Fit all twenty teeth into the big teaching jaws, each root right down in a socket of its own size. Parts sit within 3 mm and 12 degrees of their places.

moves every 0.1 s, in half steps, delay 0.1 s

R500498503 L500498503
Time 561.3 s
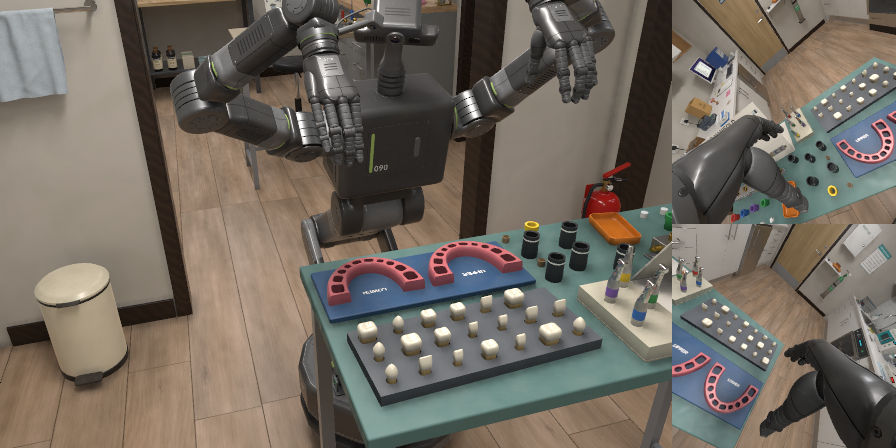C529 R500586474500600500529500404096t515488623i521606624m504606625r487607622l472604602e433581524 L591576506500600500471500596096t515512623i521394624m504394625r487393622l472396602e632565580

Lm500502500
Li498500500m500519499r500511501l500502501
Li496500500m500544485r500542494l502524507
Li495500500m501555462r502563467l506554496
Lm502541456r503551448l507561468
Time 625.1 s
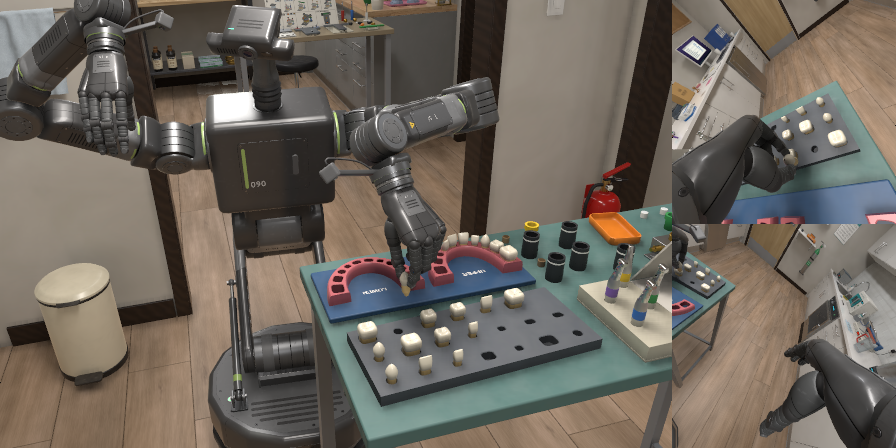C529 R407586493500600500515500401096t515488623i521606624m504606625r487607622l472604602e341584533 L525633449500600500446500584005t515470624i516442625m506456566r490459558l479460553e564589531

L557496616503450500500
L556500614503452500500e541494554
L554500611503452500500m500499499r500498499l500499499e537492555
L545502594502456499500e525484550
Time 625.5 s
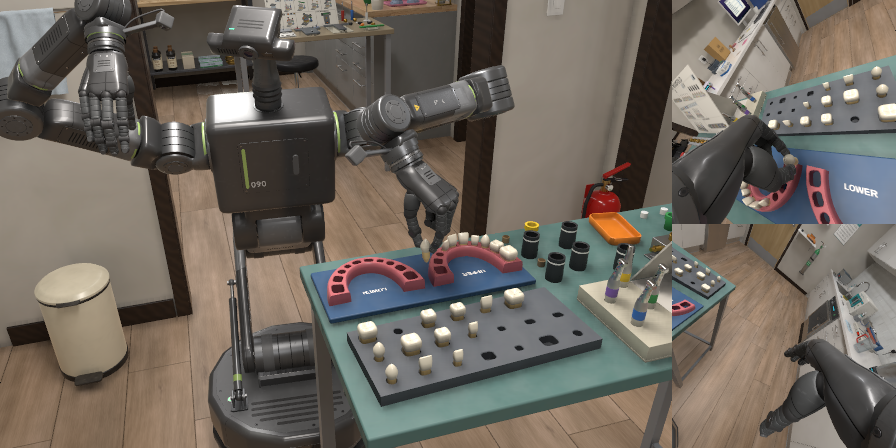C529 R407586493500600500515500401096t515488623i521606624m504606625r487607622l472604602e341584533 L536631472499600499421500561006t515470624i516442625m506456563r490458557l478459552e573587543

L536504576502464499500e512476544
L523504548503476500500e504476530
L513502526503486500500e498482517
L504500512
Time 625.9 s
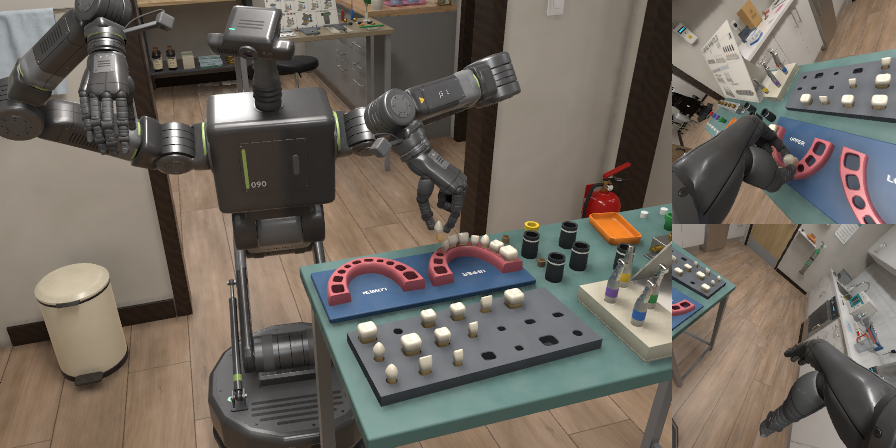C529 R407586493500600500515500401096t515488623i521606624m504606625r487607622l472604602e341584532 L544632488500600499408500538006t515470624i516442625m506455563r490457556l478459551e577584553

L501500504502498499500
hold
hold
L504520505503500510500
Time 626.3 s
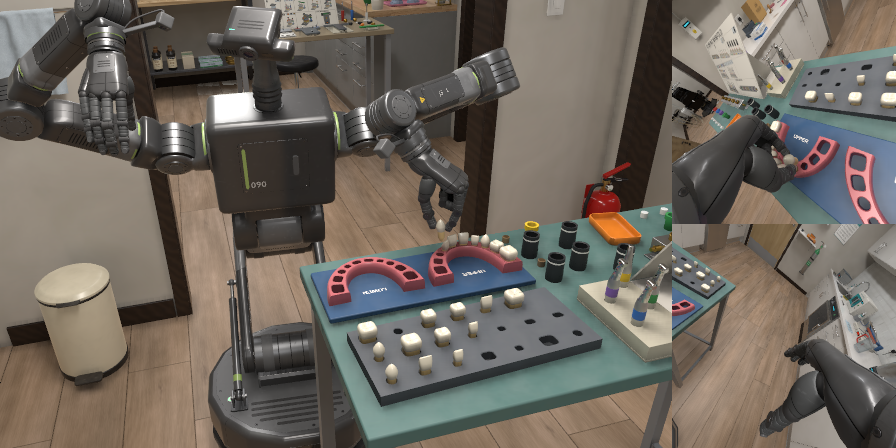C529 R407586493500600500515500401096t515488623i521606624m504606625r487607622l472604602e342584532 L544632489500600500407500536006t515470624i516442625m506455563r490457556l478459551e577582553

L507540505505500519500
L507544502505500516500
L504534502
L501526502
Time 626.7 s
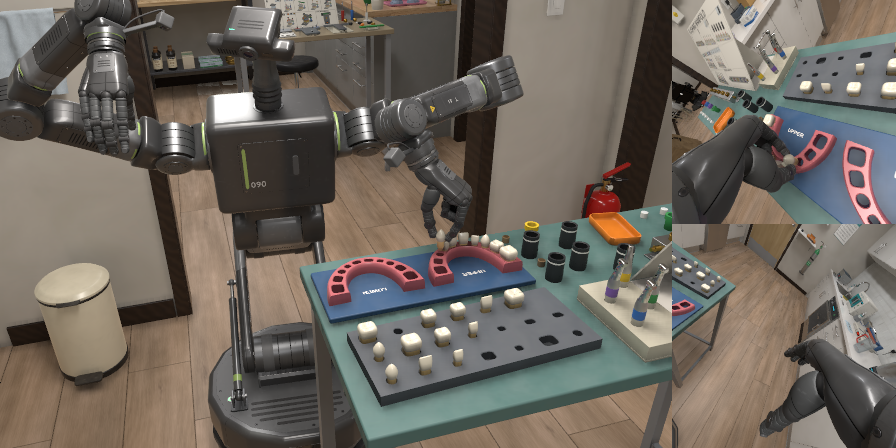C529 R407586493500600500515500401096t515488623i521606624m504606625r487607622l472604602e341584532 L545639489491600503407491535006t515470624i516442625m506455563r490457556l478459551e580587554

L498520501
L498516501
L500512503
hold
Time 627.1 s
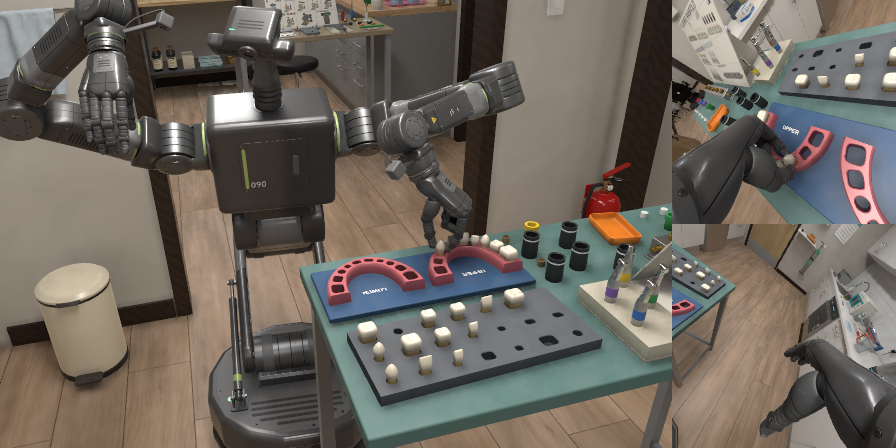C529 R407586493500600500515500401096t515488623i521606624m504606625r487607622l472604602e341584532 L545644489491600503407490535006t515470624i516442625m506455563r490457556l478459551e581589553

L501500502
hold
hold
Lt502494499i501505499
L500500503500502500500t500499500i500499500
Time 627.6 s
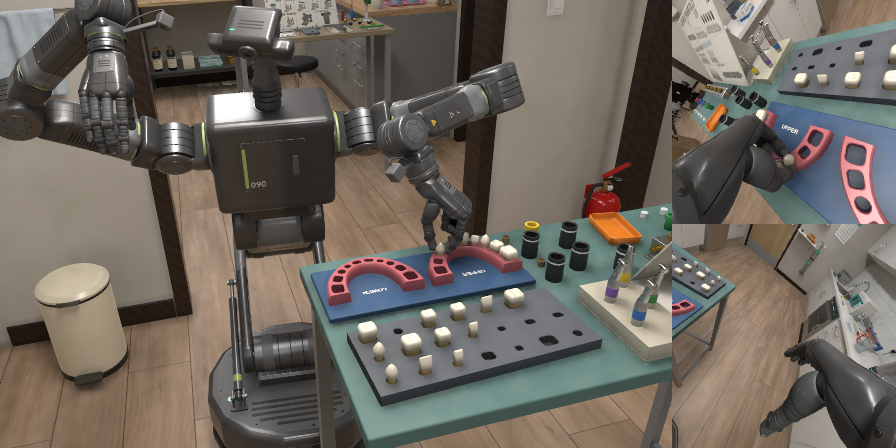C529 R407586493500600500515500401096t515488623i521606624m504606625r487607622l472604602e341584532 L545645489491600503407490535006t515470624i516443625m506455563r490457556l478459551e581589553

Lt500501500
L501498502t500501500i500498500
L501492502t500501499i500497500
L501482502t500502499i499496500
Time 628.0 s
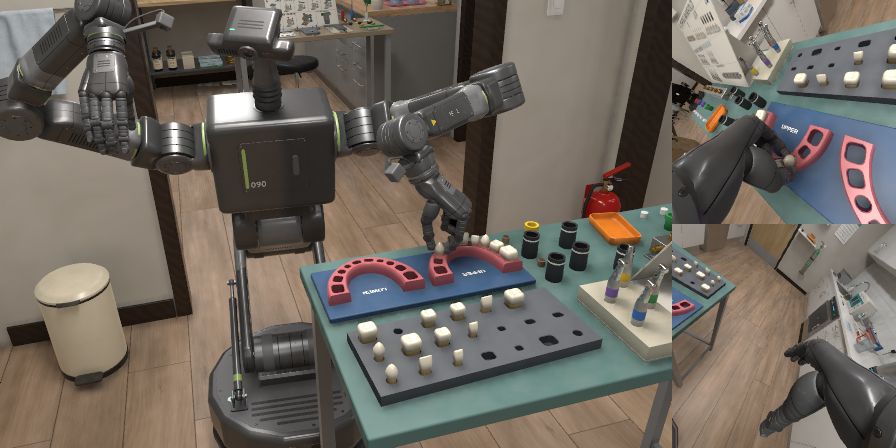C529 R407586493500600500515500401096t515488623i521606624m504606625r487607622l472604602e342584532 L545645489491600503407490536009t515472625i516442625m506455563r490457556l478459551e581589553

L500468500497504500500t500508500i499489500m500501504r500502504l500501503e496484508
L498460494499512498500t500509500i499487500
L497460474497530497500t500506501m500501508r500502507l501502506
L497470448499546496500t500501500m500500505r500500504
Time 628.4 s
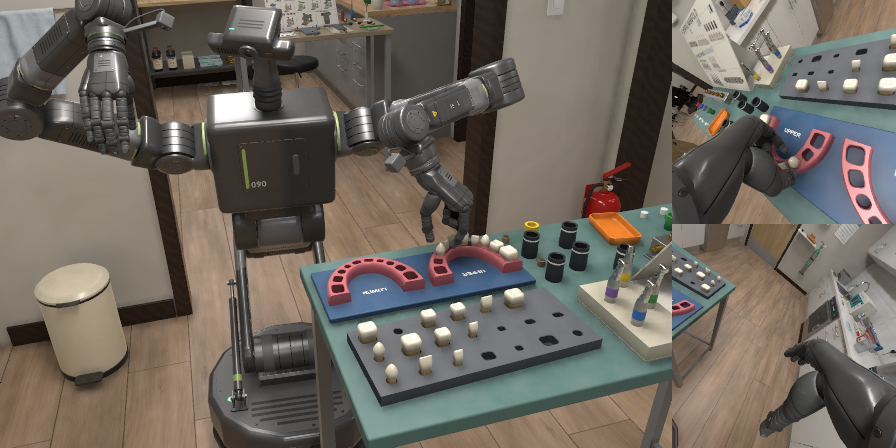C529 R407586493500600500515500401096t515488623i521606624m504606625r487607622l472604602e341584533 L545639488491600503409491540020t515478624i515431625m506456566r490458559l478459553e580587555

L498482414496556495500m500500506r500500504l500500503
L498492389496560495500t500499500m500500504l500500502e484506464
L498496376493562495500m500500502r500500502e476506455
L498500376493562495500m500500501
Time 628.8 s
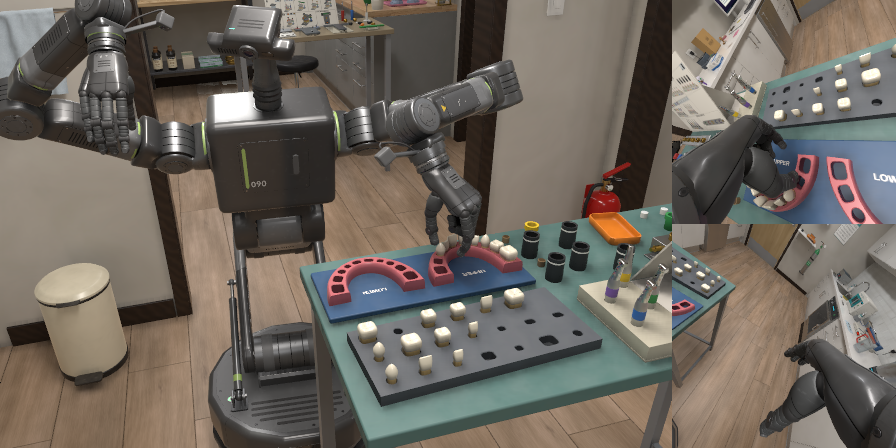C529 R407586493500600500515500401096t515488623i521606624m504606625r487607622l472604602e341584532 L545636472496600504429494571023t515480624i515426625m506456573r490459564l478460557e578588550

L499512393492556496500m500500501r500501501l501500501
L499522416493548498500r500501501
L500522446494532499500
L499514473494518499500l500500501
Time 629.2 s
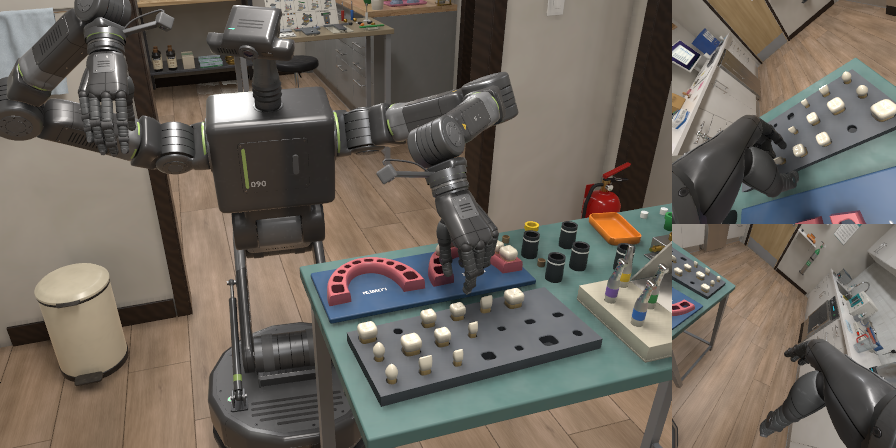C529 R407586493500600500515500401096t515488623i521606624m504606625r487607622l472604602e341584533 L545638449500600502463498593023t515480624i515426625m506457574r490460565l479461559e574592541

L499506493
hold
hold
hold
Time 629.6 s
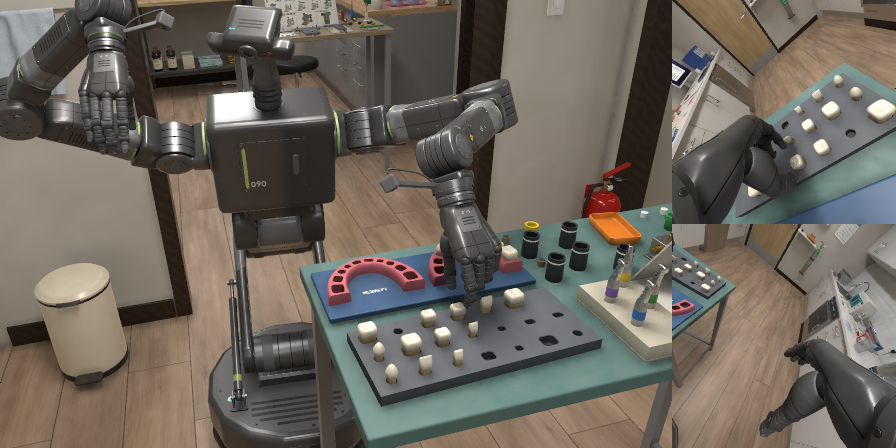C529 R407586493500600500515500401096t515488623i521606624m504606625r487607622l472604602e341584533 L545640445500600500470500595023t515480624i515426625m506457574r490460566l479461560e574594540

L500500500
hold
L498510501500502500500t500495500i500505500
L500530503
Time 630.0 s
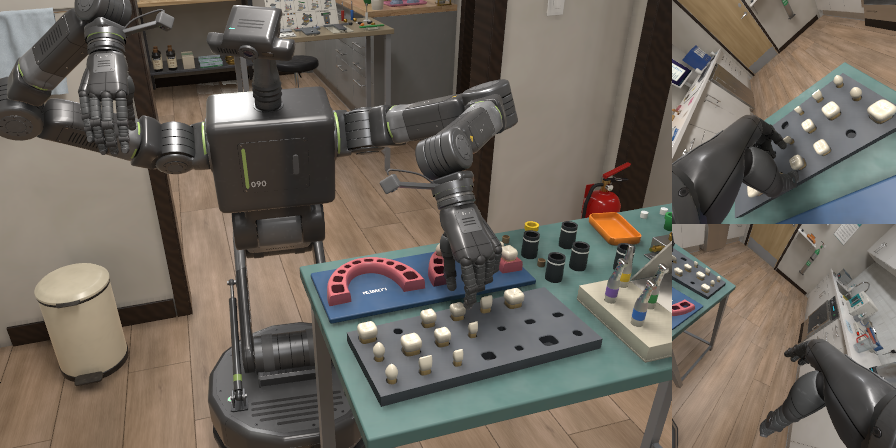C529 R407586493500600500515500401096t515488623i521606624m504606625r487607622l472604602e341584533 L545640445500600500470500595023t515480624i515426625m506457574r490460566l479461560e574594539

L500538503t500495500i500505500e503512497
L501528502t500496500i500505500e500506497
L500510503t500496500i500505500
L500502503t500496500i500505500
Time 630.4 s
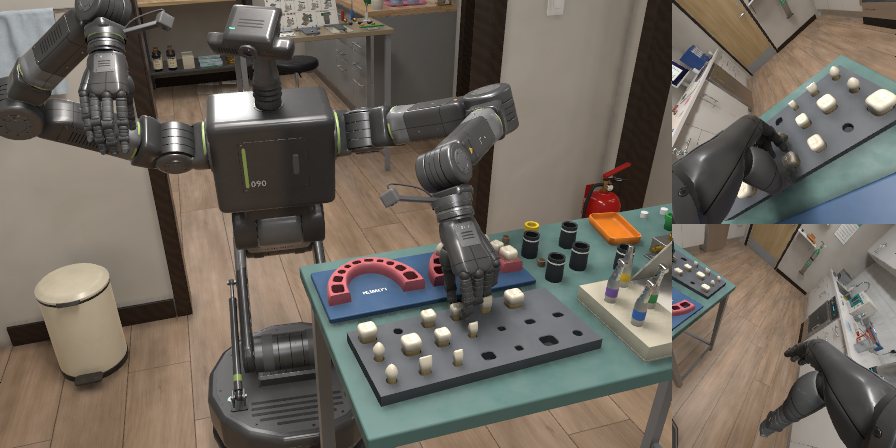C529 R407586493500600500515500401096t515488623i521606624m504606625r487607622l472604602e341584533 L544647445500600500471500596015t515474624i515432625m506457574r490460566l479461560e575596539

Lt500496500i500505500
Lt500496500i501505500
Lt500496500i501505500
Lt500497499i500504499
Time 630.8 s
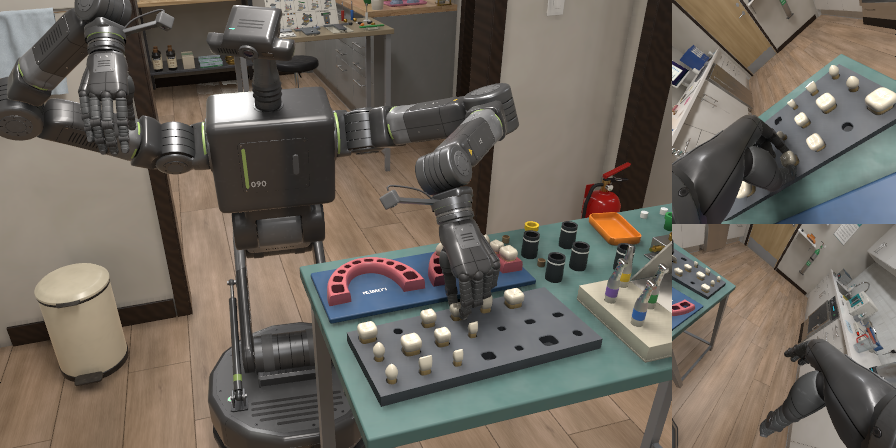C529 R407586493500600500515500401096t515488623i521606624m504606625r487607622l472604602e341584533 L544647445500600500471500596008t515470625i515437626m506457574r490460566l479461560e575596539

Lt501493498i501507498m500500498r500500498l500500498
Lt501489496i502511496m500500497r500500497
L500490503m500500497l501500497
L500474503t501488496i502512496m500500497r500500497
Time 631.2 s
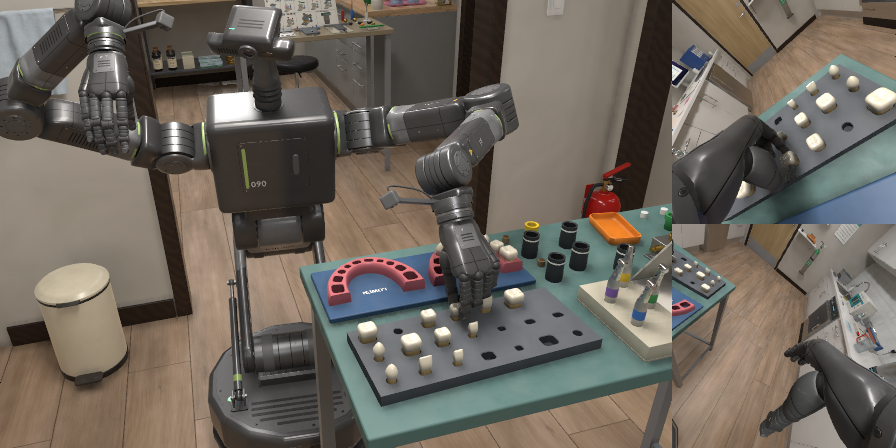C529 R407586493500600500515500401096t515488623i521606624m504606625r487607622l472604602e341584533 L544647445500600500471500596007t515469624i516439626m506456573r490460564l479461558e575596539

L501454504500496500500t501488497m500500497r500500497l501499497
L499444508500486500500m500500497
L498444520500474500500m500500497r500500497l500500498
L498450532500460500500m500500497l500500498e485460507
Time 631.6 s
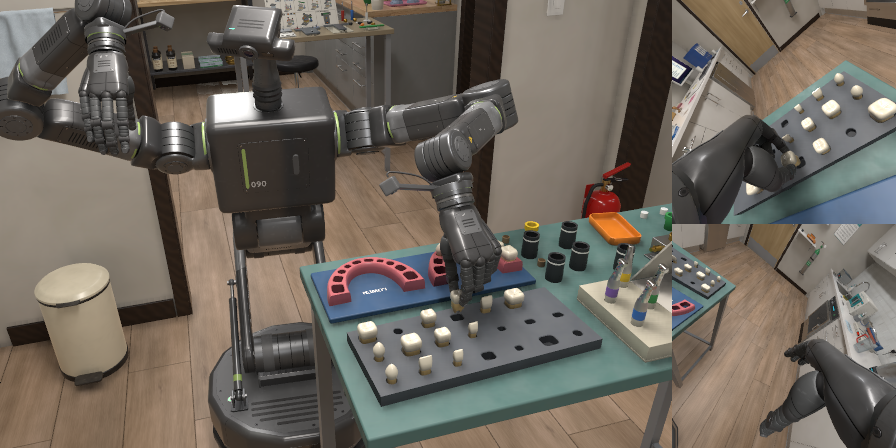C529 R407586493500600500515500401096t515488623i521606624m504606625r487607622l472604602e341584533 L544640446500600500467500594006t515469624i516439625m507456569r491460561l479460555e574593540

L497462551500450500500m500500497r499499497l500500498
L497476569500444500500
L497488579500440500500m500500497l500499498
L498494584500438500500
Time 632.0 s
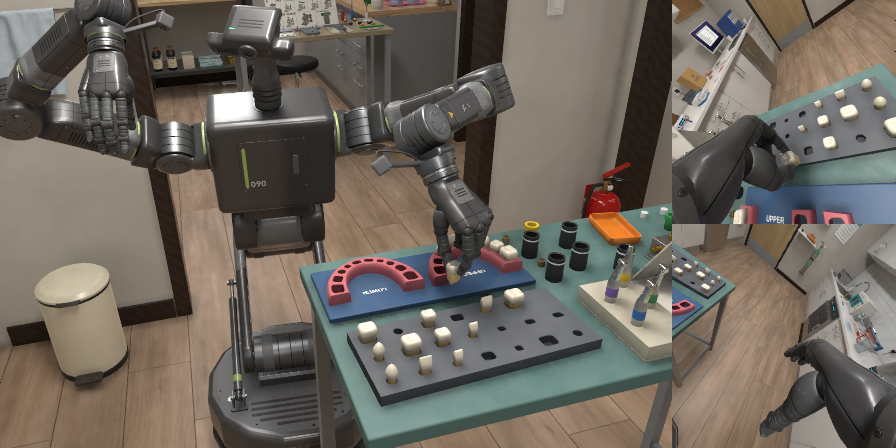C529 R407586493500600500515500401096t515488623i521606624m504606625r487607622l472604602e341584533 L544632456500600500438500578006t515469624i516439625m507456565r490459558l479460553e572586542

L497498582503440500500t502488497i501511497m500499498r500499499e490474510
L495498583503440500500
L496500578503442500500
L496504565503450500500i501512496r500498499l500499499
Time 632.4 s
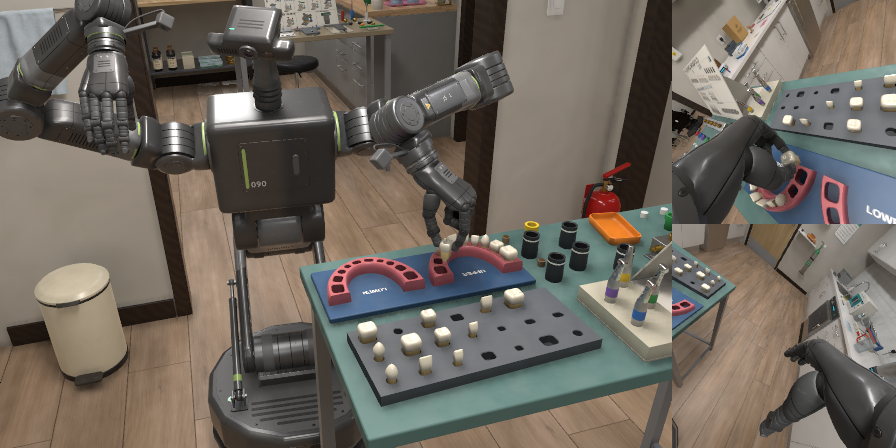C529 R407586493500600500515500401096t515488623i521606624m504606625r487607622l472604602e341584532 L543631472500600499410500544007t516468624i516438626m507455563r490459557l479459551e571582545

L498506548503462500500e487480503
L500504528502478499500e485476504
L498500514502488499500e491482505
hold
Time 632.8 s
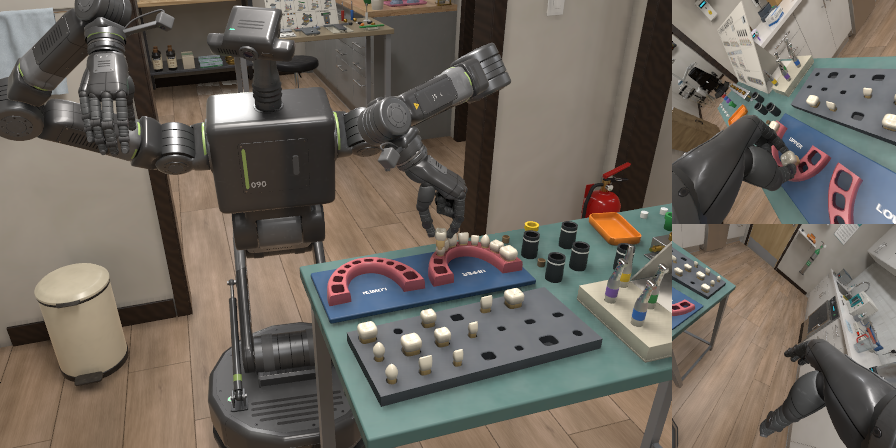C529 R407586493500600500515500401096t515488623i521606624m504606625r487607622l472604602e341584532 L543632482500600499402500518007t516469624i515439626m507455563r490457556l478458551e570578546

hold
hold
hold
hold
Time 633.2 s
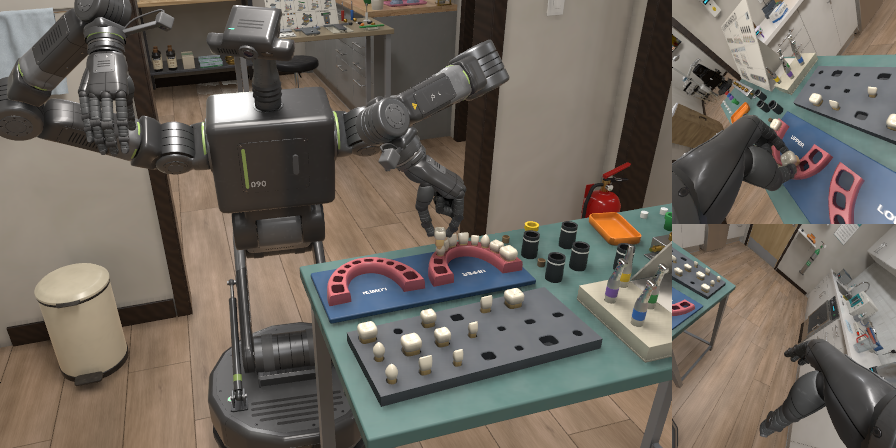C529 R407586493500600500515500401096t515488623i521606624m504606625r487607622l472604602e341584532 L542632483500600500401500516007t516469624i515439626m507455563r490457556l478458551e569577546

L501520504
L501540504
L501544504
L500534503
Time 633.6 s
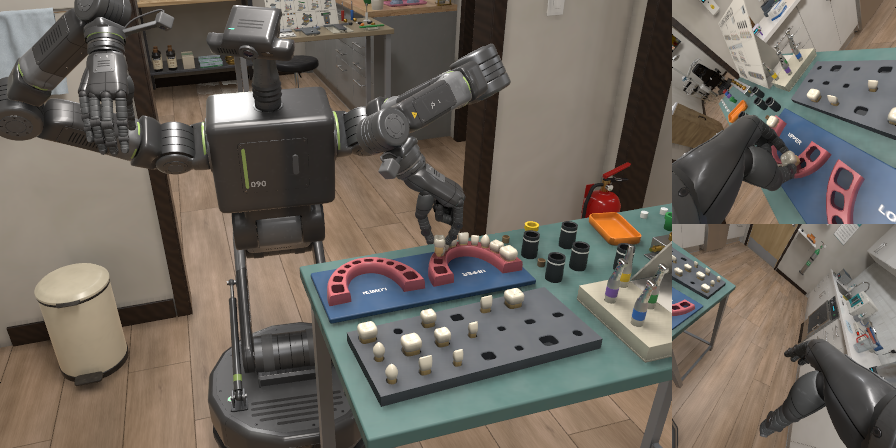C529 R407586493500600500515500401096t515488623i521606624m504606625r487607622l472604602e341584533 L542638483500600500401500516007t516469624i515439626m507455563r490457556l478458551e570579545

L500526503
L501520502
L501516502
L501512502
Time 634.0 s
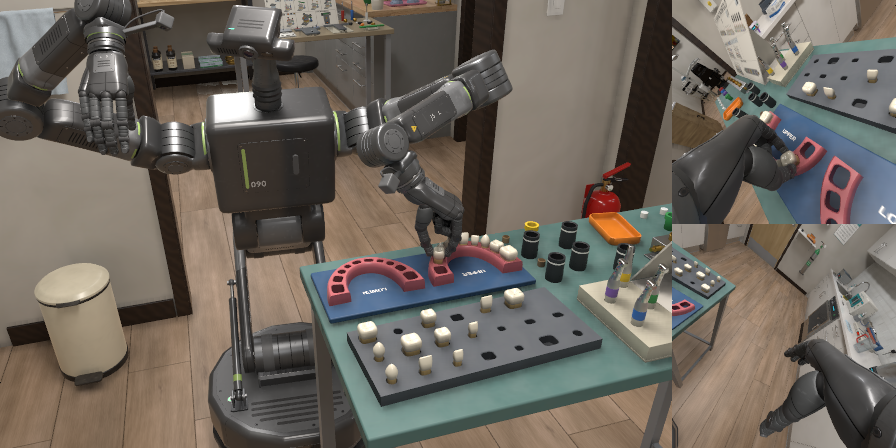C529 R407586493500600500515500401096t515488623i521606624m504606625r487607622l472604602e341584533 L542643483500600500401500516007t516469624i515439626m507455563r490457556l478458551e570582544

L500506503
hold
hold
Lt500494498i501506498
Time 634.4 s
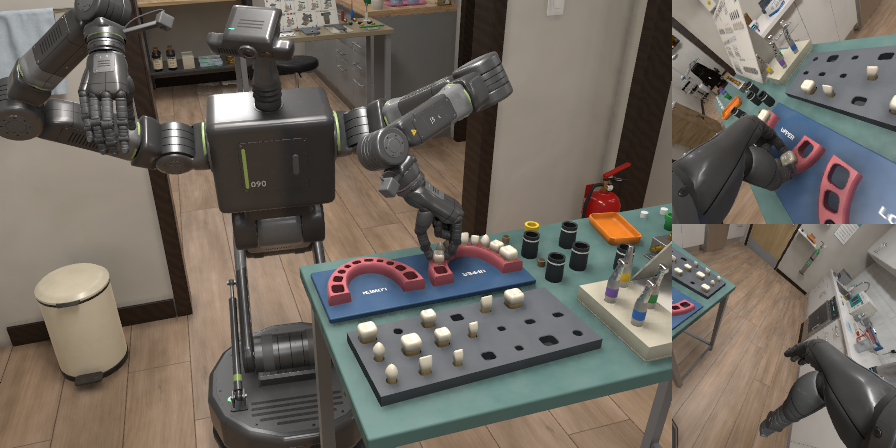C529 R407586493500600500515500401096t515488623i521606624m504606625r487607622l472604602e341584533 L542645483500600500401500516007t516469624i515439625m507455563r490457556l478458551e571582543

L501500502500502500500t499500500i500501500
L501498502t500501500i500499500
L501496502t500501500i500498500
L501490502t501502500i500498500
L501482502t500503500i499497500
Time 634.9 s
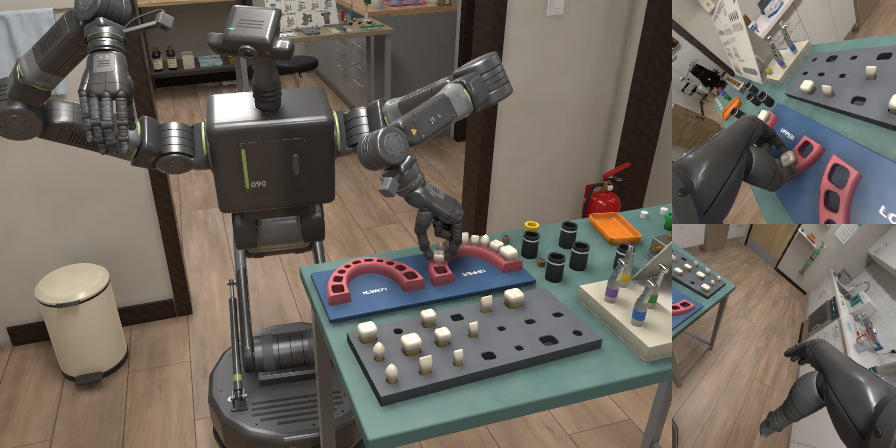C529 R407586493500600500515500401096t515488623i521606624m504606625r487607622l472604602e341584533 L542645483500600500401500517010t516471624i515436626m507455563r490457556l478458551e571582543

L500468500498504501500t500508500i500492500m500501504r500502504l500501503e499486511
L503460497498512501500t499511500i500489500r500501503e501484517
L513462487500528500500t499508500m500501508r500502507l501502506e512492524
L526470474500544500500r500500504l500501503e525508528
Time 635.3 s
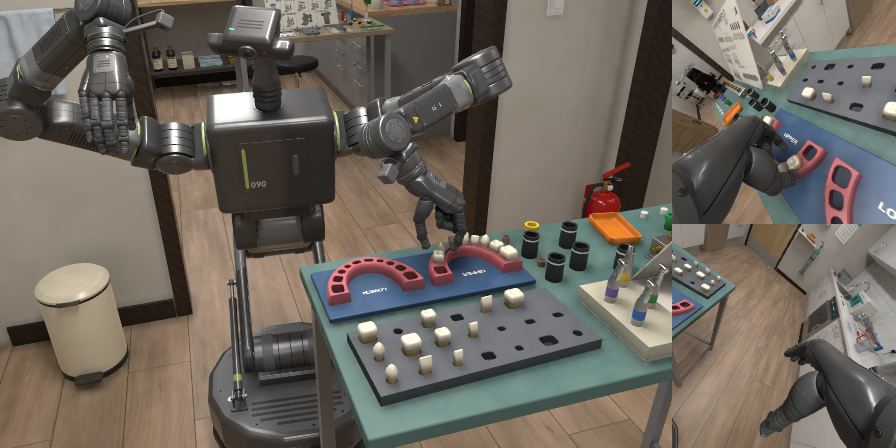C529 R407586493500600500515500401096t515488623i521606624m504606625r487607622l472604602e341584532 L543638482500600500403500523023t515480625i515427626m507456566r490458559l478459553e571580546

L542482456500556500500m500500506r500500504l501502503e532518530
L556490442500560500500r500500502l501501503
L563496434500562500500r500500502
L561500433498562501500r500500502
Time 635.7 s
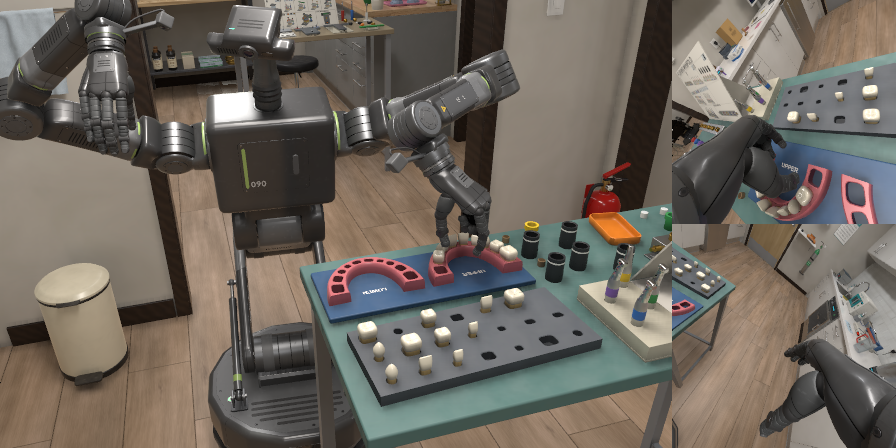C529 R407586493500600500515500401096t515488623i521606624m504606625r487607622l472604602e341584532 L552635472500600501419499558026t515482625i515424626m507457573r490459564l479461558e577583551

L561498433497562500500m500500501r500501501l500500501
L559500437497562500500r500501501
L551512446497556500500r500501501e514530502
L540524455497546500500e508526494
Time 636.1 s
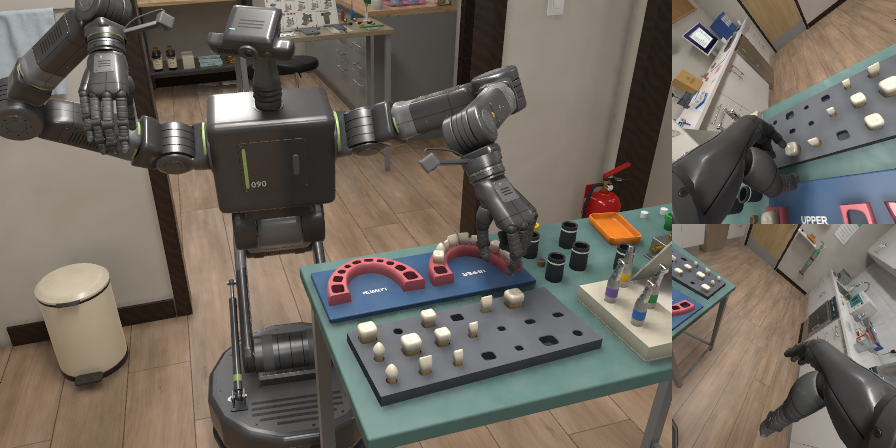C529 R407586493500600500515500401096t515488623i521606624m504606625r487607622l472604602e341584533 L564636458500600501452499588026t515482625i515424626m507457574r490460565l479461559e582591554

L526524471497530500500
L512516486498516501500
L503508497498508501500
hold
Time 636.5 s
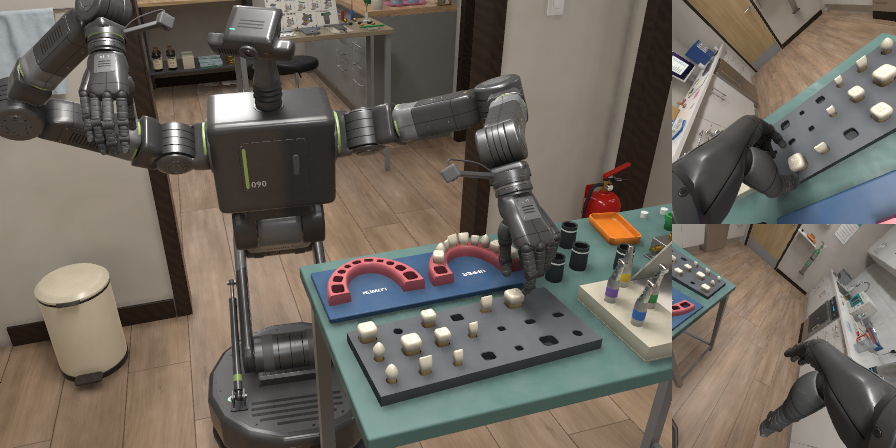C529 R407586493500600500515500401096t515488623i521606624m504606625r487607622l472604602e341584533 L569640453500600501470499595026t515482625i515424626m507457574r490460566l479461559e583595553

hold
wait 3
L498498501
L496498501
hold
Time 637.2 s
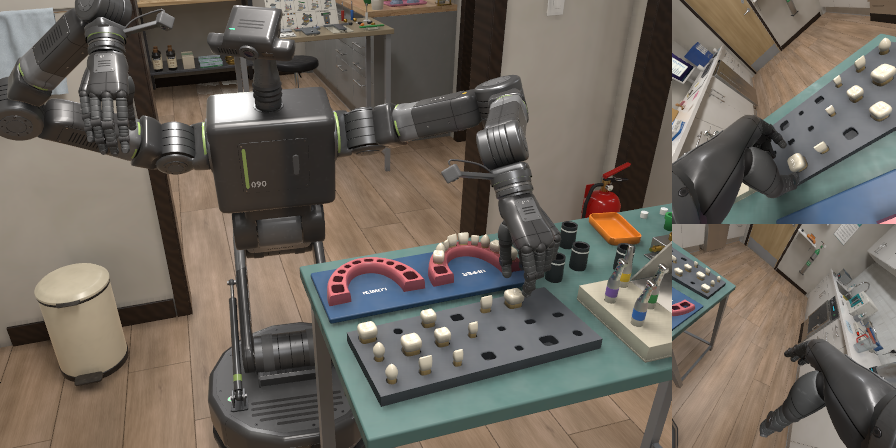C529 R407586493500600500515500401096t515488623i521606624m504606625r487607622l472604602e341584533 L569640453500600500471500596026t515482625i515424626m507457574r490460566l479461559e583596553

hold
hold
L501520502t500495500i500506500
L501538502
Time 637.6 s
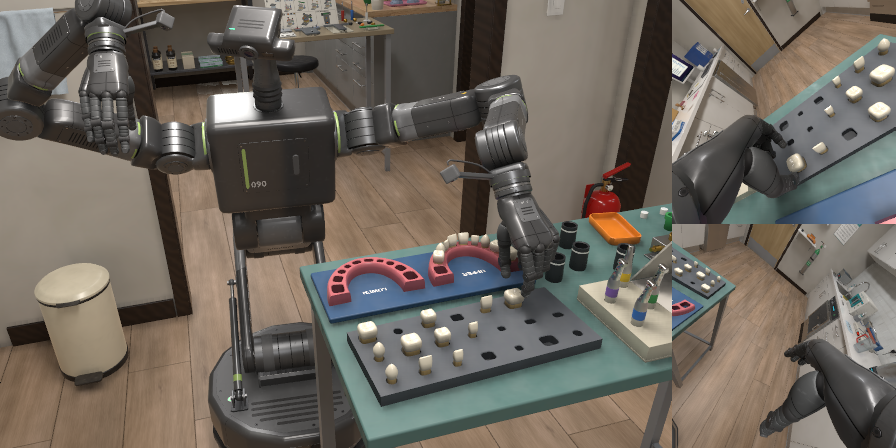C529 R407586493500600500515500401096t515488623i521606624m504606625r487607622l472604602e341584533 L569641453500600500471500596026t515482625i515424626m507457574r490460566l479461559e583596553

L500536503t500495500i500506500
L500518503t500495500i500507500
Lt500496500i500506500
Lt500495500i500507500
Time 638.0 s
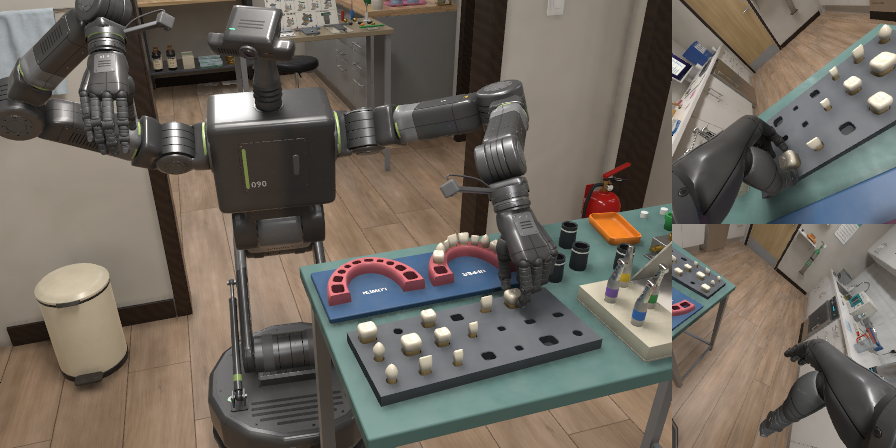C529 R407586493500600500515500401096t515488623i521606624m504606625r487607622l472604602e341584533 L569647453500600500471500596017t515476625i515432626m507457574r490460566l479461559e584598553

Lt500495500i500507500
Lt500499499i500503499
Lt500495499i501507498m500500499r500500499
Lt501490497i502510496m500500497r500500497l500499498
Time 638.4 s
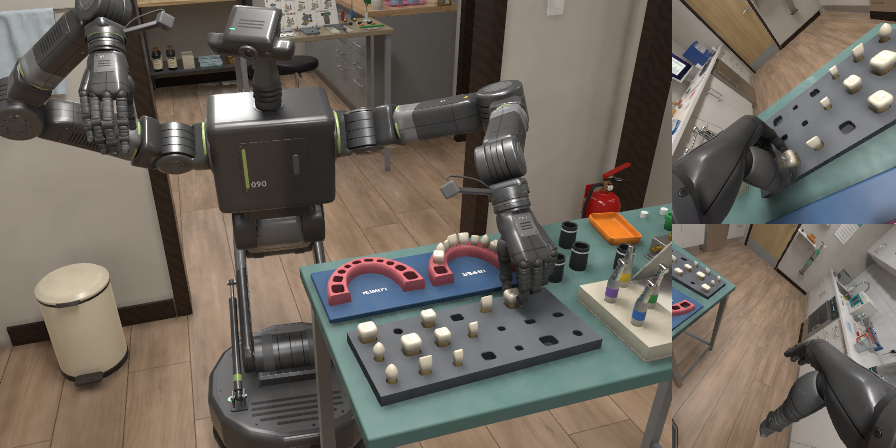C529 R407586493500600500515500401096t515488623i521606624m504606625r487607622l472604602e341584533 L569647453500600500471500596012t515474625i515436626m507457574r490460566l479461559e584598553

Lt501487497i502512496l501500497
L498494501m500500497r500500497l501500497
L498480501t501487497i502512497m500500497r500500497l501499497
L498464501500498500500m500500497r500500497l500500498
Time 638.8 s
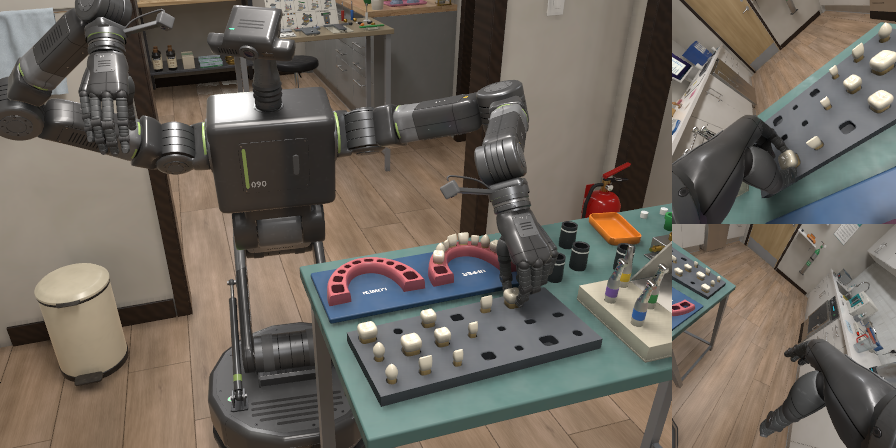C529 R407586493500600500515500401096t515488623i521606624m504606625r487607622l472604602e341584533 L569647453500600500471500596011t515473624i515438625m507456571r490460563l479461557e584598553

L497450505500490500500m500500497r500500497l500500498e490476498
L493442508500480500500m500500497r500500497l500500498e485466494
L484446513500466500500e482464494
L476454522500452500500m500500497r500499498l500499498e477462488
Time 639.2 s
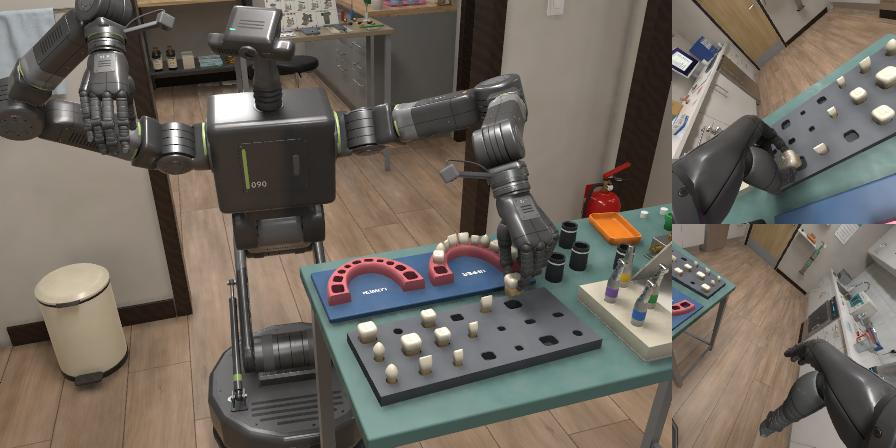C529 R407586493500600500515500401096t515488623i521606624m504606625r487607622l472604602e341584533 L569639453500600500464500593011t515473624i516437626m507456568r491460559l479461554e583594552

L464470532502442499500e473462486
L456480538502438499500m500500497r499499498e469462481
L451492542500436500500e466464476
L451494542500438500500m500499498r499499499l500499499
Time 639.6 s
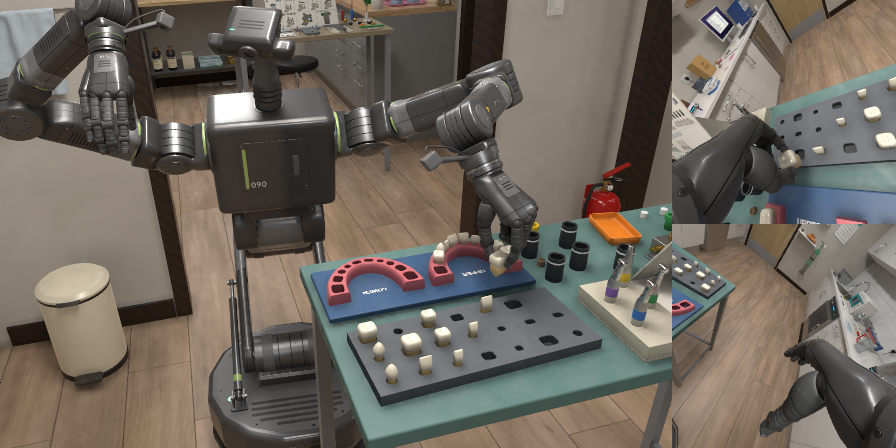C529 R407586493500600500515500401096t515488623i521606624m504606625r487607622l472604602e341584532 L562632459499600500431499573011t515473624i516437626m507456564r490459557l479460552e578586550

L451498542502438499500
L451498542502436499500
L451500542503436500500t502488497r500498499
L453500540503438500500e454478465
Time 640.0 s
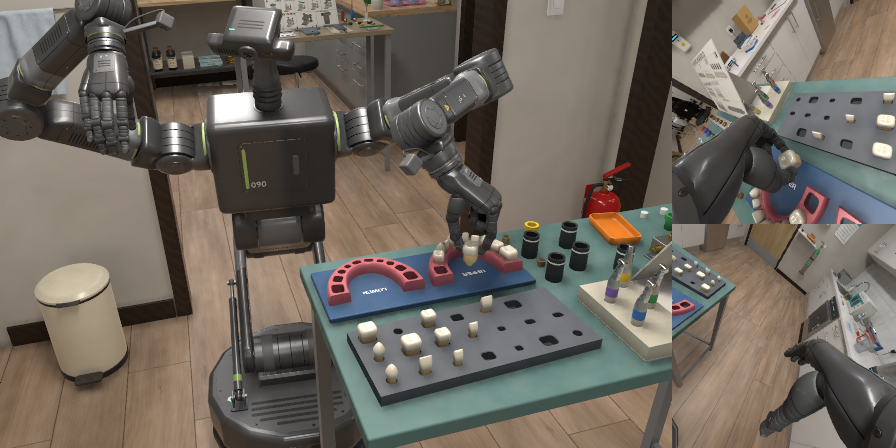C529 R407586493500600500515500401096t515488623i521606624m504606625r487607622l472604602e341584532 L552631467500600499406500535011t515473624i516437626m507455563r490458556l478459551e570581544

L459502535503444500500
L467502529500452500500
L479506519501468502500
L490504510501484502500
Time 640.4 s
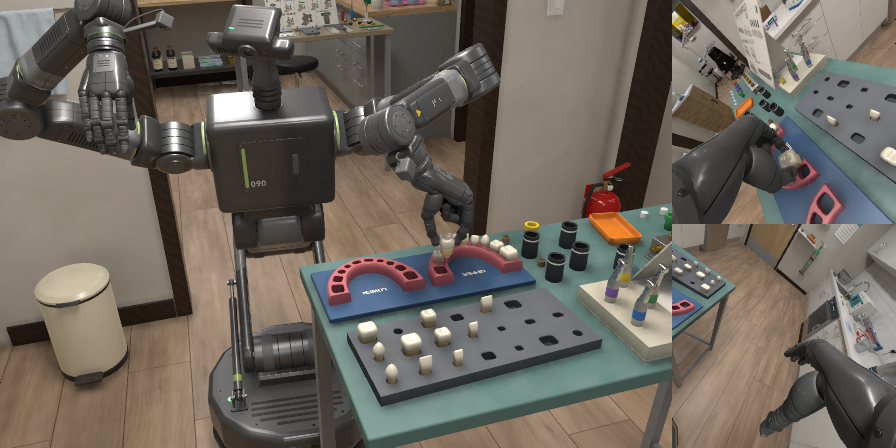C529 R407586493500600500515500401096t515488623i521606624m504606625r487607622l472604602e341584533 L543632474500600499400500495011t516473624i516437626m507455563r490457556l478459551e562577538

L498502507501492502500
hold
hold
hold
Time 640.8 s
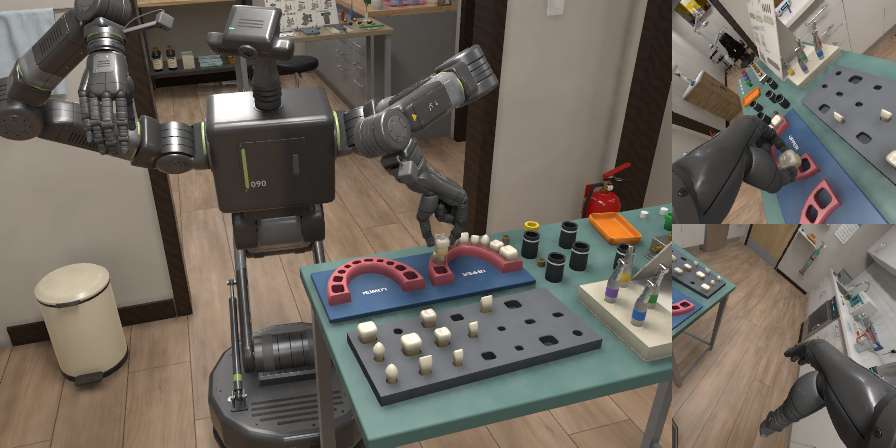C529 R407586493500600500515500401096t515488623i521606624m504606625r487607622l472604602e341584533 L542633476500600500401500487011t516473624i516437626m507455563r490457556l478459551e561578537

hold
L501498502
hold
L503498503
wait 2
L501498502
L501502502
L501520502500498500500
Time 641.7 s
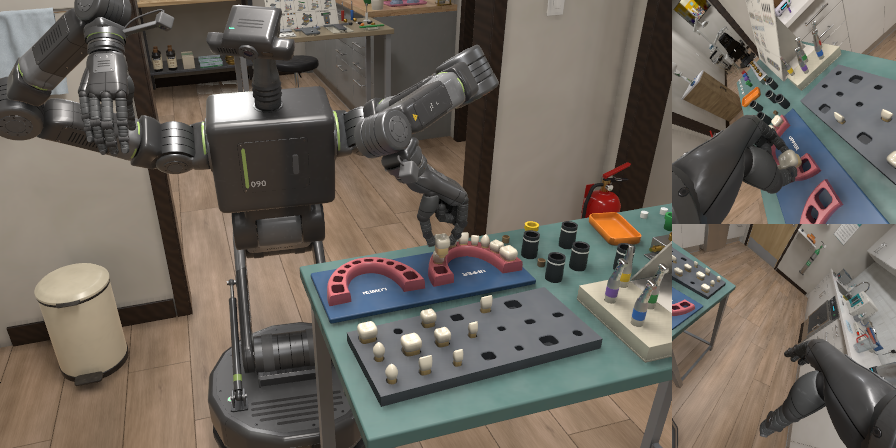C529 R407586493500600500515500401096t515488623i521606624m504606625r487607622l472604602e341584533 L542633476500600500401500487011t516473624i516437626m507455563r490457556l478459551e561578537

L503538503
L503542503500498500500
L501534502
L500526503e498506494
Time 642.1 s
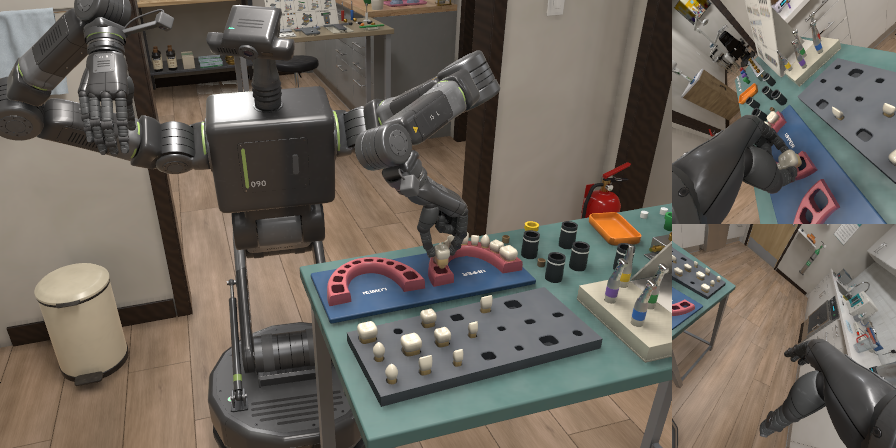C529 R407586493500600500515500401096t515488623i521606624m504606625r487607622l472604602e341584533 L543639476500600500401500486011t516473624i516437626m507455563r490457556l478459551e562581536

L500520503
L500514503
L501512502
hold
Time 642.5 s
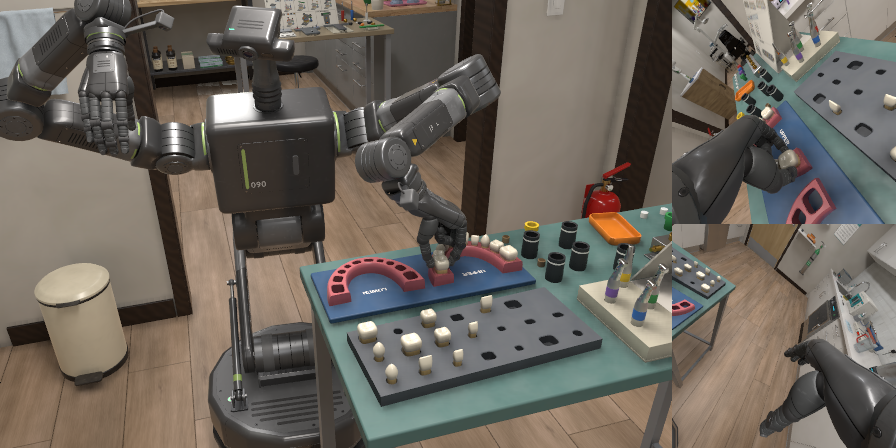C529 R407586493500600500515500401096t515488623i521606624m504606625r487607622l472604602e341584532 L542644476500600500401500486011t516473624i516437626m507455563r490457556l478459551e562582535

hold
hold
L500500503t501494499i501506498
L500500503500502500500t499500500i500501500
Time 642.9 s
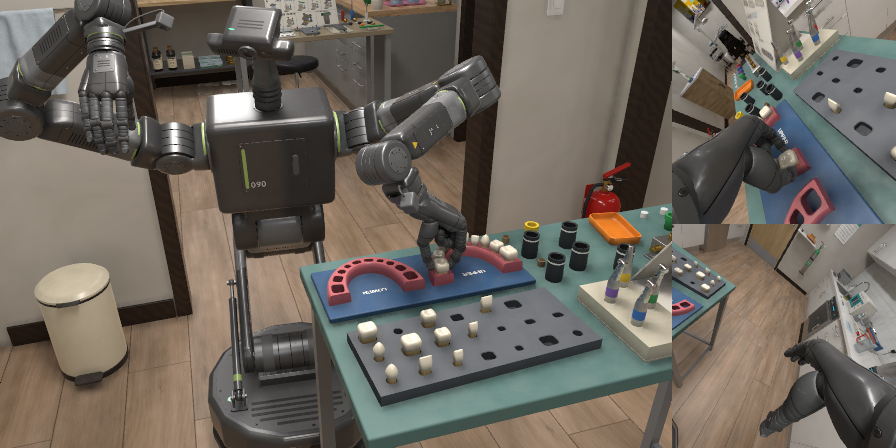C529 R407586493500600500515500401096t515488623i521606624m504606625r487607622l472604602e341584532 L542645476500600500401500486012t516473624i516437626m507455563r490457556l478459551e562582534

L500498503t500501500i500499500
L501496502t500502500i500499500
L501490502t500502500i500498500
L501482502t500503500i500497500
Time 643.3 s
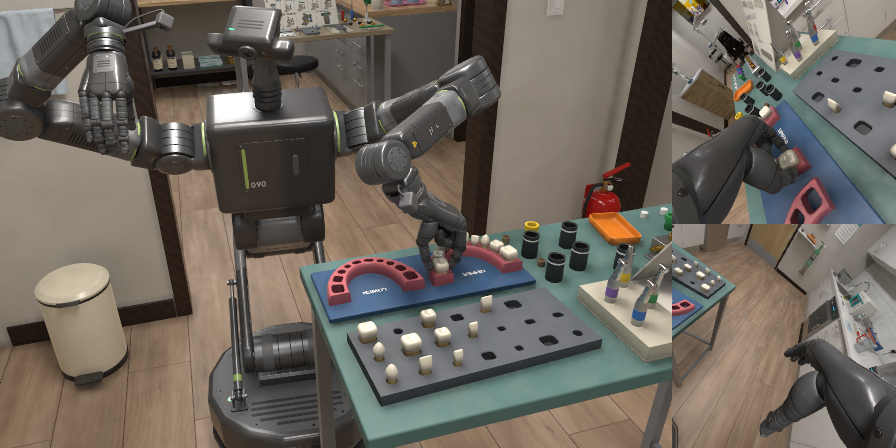C529 R407586493500600500515500401096t515488623i521606624m504606625r487607622l472604602e341584532 L542645476500600500401500487015t516475625i516435626m507455563r490457556l478459551e562582535

L500468500500504500500t500507500i500490500m500501504r500502504l500500502
L497460497500512500500t500508500i500490500m500501506l500501503
L492462483500530500500t499505500m499500506r500502507l501502506
L487470464500546500500i499497499m499500506r500500504
